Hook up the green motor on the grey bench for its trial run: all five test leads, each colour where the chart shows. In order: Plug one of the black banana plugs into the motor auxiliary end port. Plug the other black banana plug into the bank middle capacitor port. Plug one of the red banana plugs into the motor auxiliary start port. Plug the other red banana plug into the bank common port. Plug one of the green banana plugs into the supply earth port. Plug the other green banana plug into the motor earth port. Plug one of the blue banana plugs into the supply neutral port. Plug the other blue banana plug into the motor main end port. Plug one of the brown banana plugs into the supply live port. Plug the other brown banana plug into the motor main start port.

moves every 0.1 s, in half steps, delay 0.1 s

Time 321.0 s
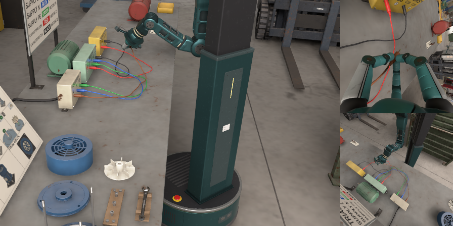C529 R456681737471562573568460561007t500485652i506504648m488507652e543668712

R466504439496464498500t500507497i497498499m508494496
R477506434497464499500t500506497i499499499m506495496
R483508429500462500500t500504498i501501501m505496497
R489508430501462502500i502501501m505496497
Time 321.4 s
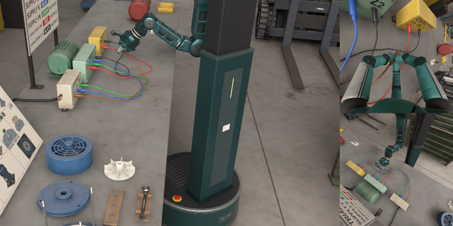C529 R449682725455564562551461577005t500486652i505503648m488507652e542668712

R489508430502464503500m505496497
R492510431503464505500t500506497i499500499m506495496
R491510429503462505500t500504498i501500500m505496497
R491510429503462505500m505496497
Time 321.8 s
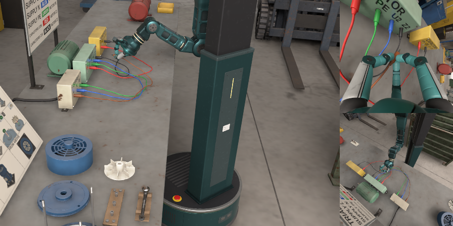C529 R445684707436561546525460588006t500486652i506504648m488507652e545668713

R489508430503464508500m505496497
R486510432501464509500m504496498
R482512435502464506500m504496497
R475512437502464506500t500506497i498499499m506495496
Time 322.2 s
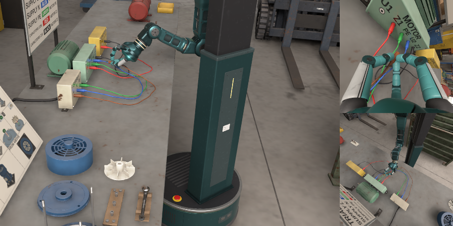C529 R443686693423557530506459591007t500485652i507504649m488507652e546668713

R469512444501464504500t500507497i497498499m508494496
R464514457499468503500t500506498i499499500m506495497
R461514471499474503500t500504498i501501501m504496498
R463512484498484501500i503502501m504496497
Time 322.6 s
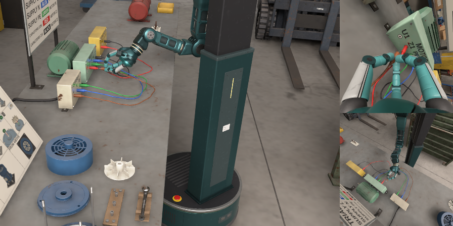C529 R436689680416553510484457589005t500486652i505503648m488507652e541668711

R468510492499490498500m504496498
R482506498m504496498
Rm504496498
Rm504496497
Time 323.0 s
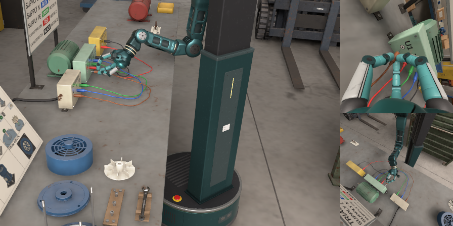C529 R429691678416553502476458587008t500486651i508504649m488507652e535667710

Rm504496497
R498498501i499500500m504495497
R493500500499502503500m505495497
R488502501m505495497
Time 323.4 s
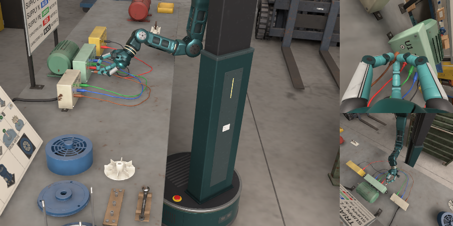C529 R429691678416553502476458587008t500486651i508505649m488507652e535667710

R488502501m505495498
R488500501501502502500m505495497
R490500500m505495497
R493500500m505495497
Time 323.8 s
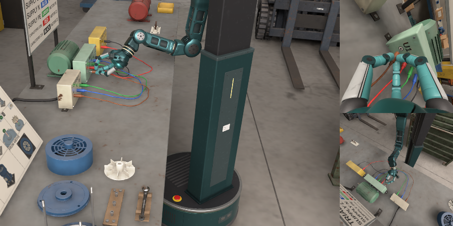C529 R426691678415552504478457588008t500486651i507504649m488507652e534667709

R493500500m504495497
R493500500m504495497
R493498500m504495497
R494498502m504495497
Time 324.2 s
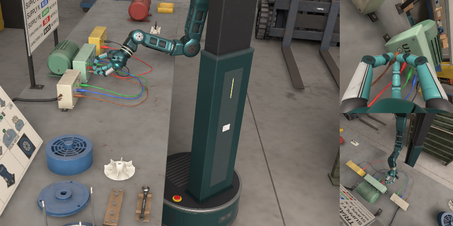C529 R425691678415552504478457588008t500486651i507504649m488507652e532667709

R494500502m504495498
R493500500t500505498i498499499m506494497
R493500500t500507497i496498498m508493496
R491500501t500508496i495497497m509492494
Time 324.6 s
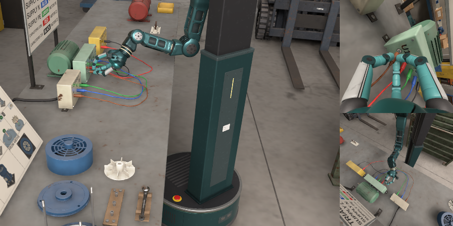C529 R424691678415552504478457588007t500486651i507504649m488507652e531667709

R490500500t500509496i495497497m511492494
R488500501t500510495i495497497m512491492
R488500501t500511495m512491492
R490500500t500508496m509493494
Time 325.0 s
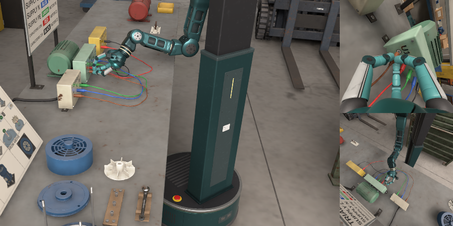C529 R423691678415552504478457588003t500486651i502501646m489507651e530667708

Rt500503499i499500500m503498499
Rt500499500i501501500m499500500
Rt500498500i502501500m499501500
Rt500498500i503502501m499501500
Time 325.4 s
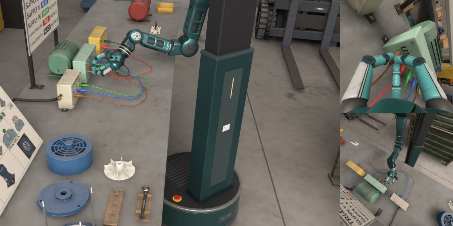C529 R422691678415552504478457588005t500485651i502501646m487507652e530667708

Ri502501501
Rt500499500
R506504501500500510500m499500500
R510508500501500519500
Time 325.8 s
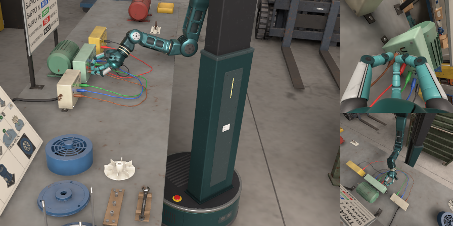C529 R422691678414551504479457588008t500483651i504503647m487508652e531667709

R509510499501498526500
R506512498500498529500
R506512501500500529500
R506512501501500526500t500501500i500500499
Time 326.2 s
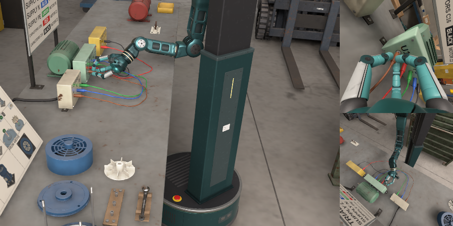C529 R423692678406533504487453587010t500483651i506503647m486508652e539668711

R503510501501500516500
Ri498499498
hold
Ri496498498
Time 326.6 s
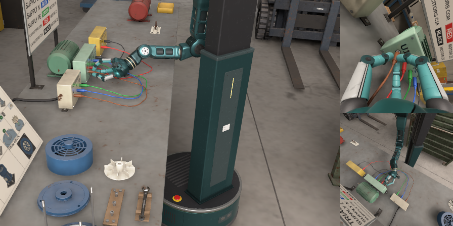C529 R423693678403523504492451587011t500484651i508505648m486508651e541668711

Rt500500501i507504504m501500501
R500502500t500503501m503499501
Ri507504504
Rt500504500m504498500
Rt500499500m505497500
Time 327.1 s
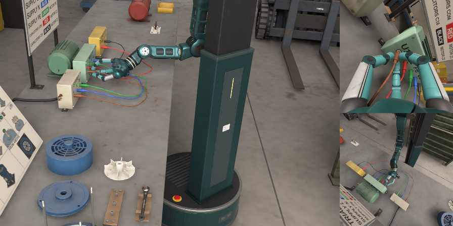C529 R424694678403524504492451587013t500486652i514508652m487507653e541668711

Rt500504498i495497498m506497497
Rt500511495i487492493m513492492
Rt500513494i486492492m514492490
Rt500512494i486492492m514492490
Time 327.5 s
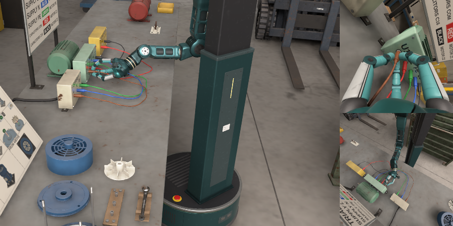C529 R423694678403524504492452587008t500488652i512507651m491505652e541668711

Rt500514492i484491490m517490488
Rt500517491i481489488m519489486
hold
R498498501t500516491
R496498501
R490498500
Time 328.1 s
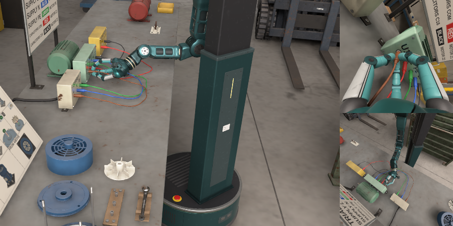C529 R423694678403524504491451587007t500488652i512507651m491505651e540668711

R484498501t500518490i479488486m522487484
R479498502t500520488i477486484m524486482
R474498501t500522486i474485481m527485479
R469498501
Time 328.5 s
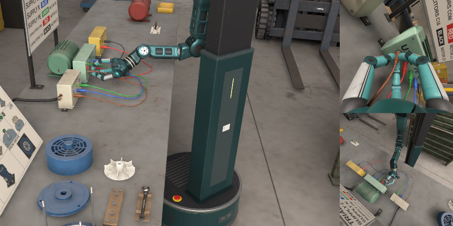C529 R422694678403524504491451587006t500489651i511506650m491505651e539668711

R465498502
R465498502
R471496500
R474496501
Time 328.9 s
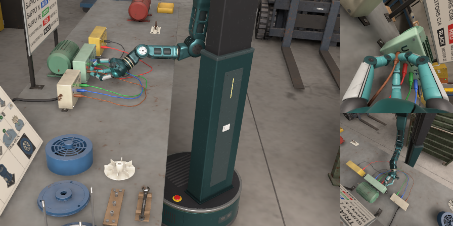C529 R421694678403525504491452587006t500489651i511506650m491505651e537668710

R483496500
R494496499
R500496500
R504496499
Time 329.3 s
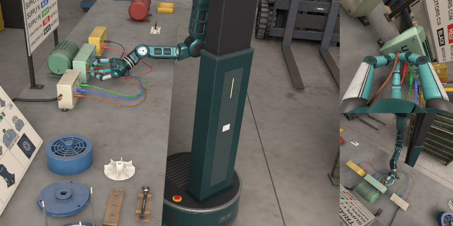C529 R421694678403524504491451587006t500489651i511506650m491505651e539668711

hold
R503498501t500520488i477487484m524486481
Rt500518490i480488486m522487484
Rt500517491i481489488m520488486
Rt500518490i480488486m521488484
Rt500512493i486492491m515491489
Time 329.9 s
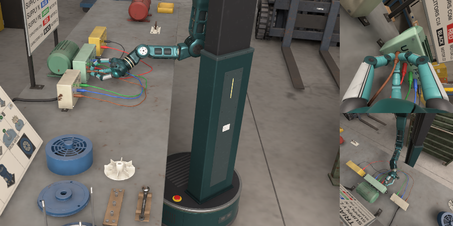C529 R422694678403524504491451587007t500488652i511507650m491505651e539668711

R500498500t500500498i497499498m501499497
Rt500491501i506503502m492505501
Rt500490501i507504502m490506501
R502496499t500491502i508505503m490506502
R503492501t500497500i504502501m493504501
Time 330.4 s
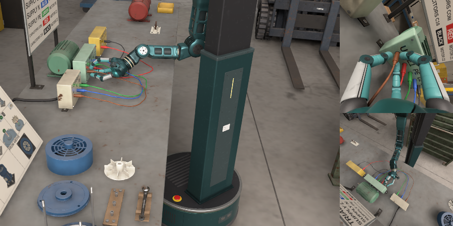C529 R422693678403524504492452587022t500480652i516509652m484509652e539668711

R506484501m495503501
R510476500t500498500i502501500m494503501
R519470499t500492500i507504500m490506500
R531460499t500491500i508504500m489506500
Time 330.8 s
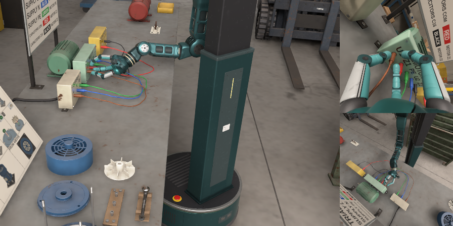C529 R424688678403524504491452587035t500475652i521512653m475514653e541668712

R548452499499500496500m493504499
R562448499500500493500m500500499
R577448499500500490500m504498500
R585452498499500488500
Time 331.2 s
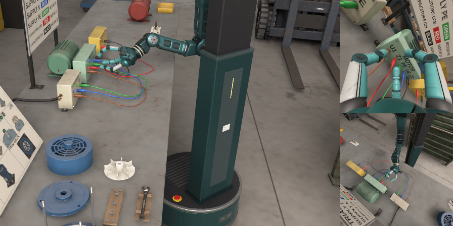C529 R437677678404529504489452587047t500469652i527515653m471517652e550667715

R580460497499500488500
R568468497500500490500
R552476499500500493500
R538482499499500496500
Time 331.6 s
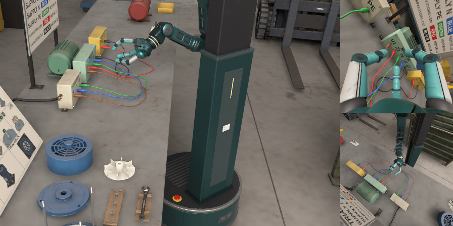C529 R453670677407536503485453587046t500469652i527515653m473516653e557666720

R521492498
R504498499
hold
hold
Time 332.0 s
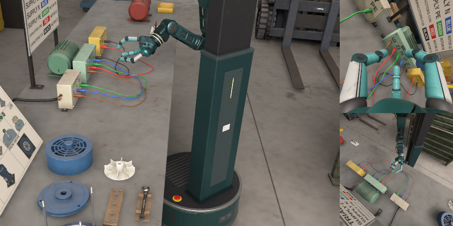C529 R455669677407537503485454587046t500469652i527515653m473516653e558666721

hold
hold
hold
hold
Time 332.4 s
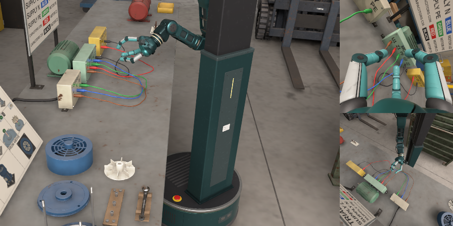C529 R455669677407537503485454587046t500469652i527515653m473516653e558666721

hold
hold
hold
hold
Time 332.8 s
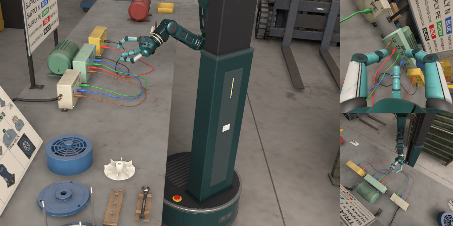C529 R455669677407537503485454587046t500469652i527515653m473516653e558666721

done
